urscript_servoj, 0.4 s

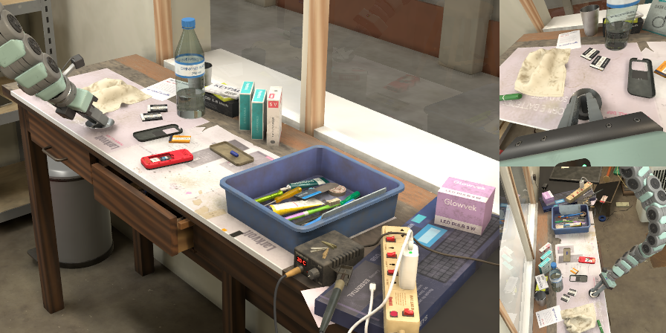R joints 42 -18 -12 21 60 -13 46, 298 249 24, 69 25 -68, 34 -94 0, 19. Torso joints 512. Camera -602 -1463 822, 56 70 -44, 78 -63 0
servoj([0.7317, -0.3133, -0.2139, 0.3702, 1.0420, -0.2214, 0.7975])
rq_move(211)
set_torso([0.512])

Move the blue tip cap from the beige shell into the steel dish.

servoj([0.7431, -0.3629, -0.2829, 0.4619, 0.7914, -0.2860, 0.9980])
rq_move(178)
